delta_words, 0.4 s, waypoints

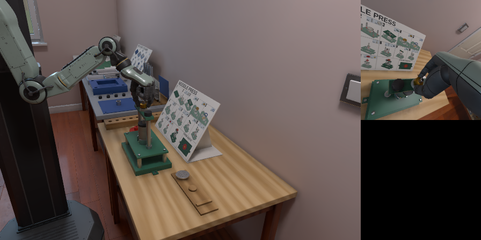R -145 373 1010, 0 100 0, 98 0 -18, 13, tips 19 33 149, 21 76 150, 8 53 77, -14 50 68. Base. Camera 1397, 1 40 91, 100 -3 0

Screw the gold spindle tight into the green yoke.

R right 0 open 6t498496500i502504500m500500504r500500502 B500500500
